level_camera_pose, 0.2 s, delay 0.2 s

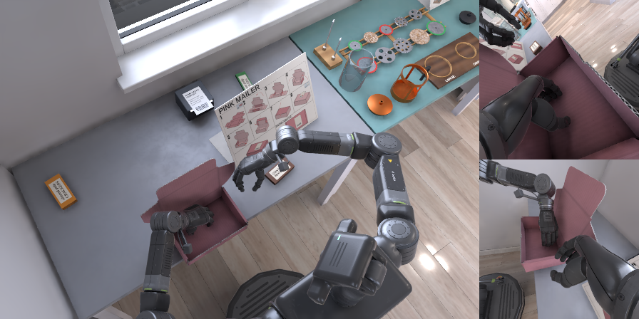R 90 1279 531, -3 91 -42, -100 -3 1, 27, tips 15 27 124, 21 68 125, 4 70 125, -12 70 121, -27 71 109. L -75 1410 430, 0 100 0, -84 0 -54, 50, tips 15 -15 125, 21 -78 125, 4 -80 125, -13 -80 121, -27 -82 109. Base. Camera 1428, 4 89 45, 100 -5 0
R523820383497591458400497501027t500500500i500500500m500500500r500500500l500500500 L481853357500600500416500446050t500500500i500500500m500500500r500500500l500500500 B500500500

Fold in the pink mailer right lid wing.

R526815392484580442403498525016t500506499i500497500m500498500r500498500l500498500 L481855357500600500416500446055t503504500m500499501r500501500
